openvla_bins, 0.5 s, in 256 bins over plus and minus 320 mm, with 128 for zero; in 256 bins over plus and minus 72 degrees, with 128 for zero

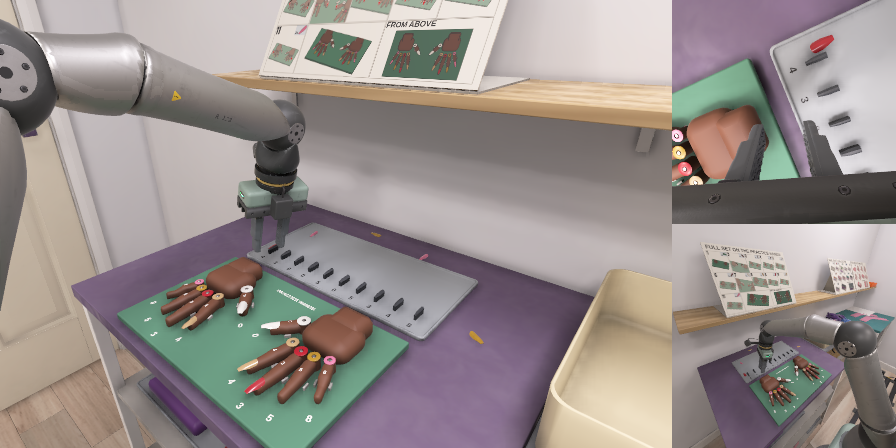R -124 33 758, -17 83 53, 85 -15 51, 35. Base. Camera 414, -2 -91 -42

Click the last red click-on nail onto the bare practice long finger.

125 120 161 139 96 113 82 128 128 128
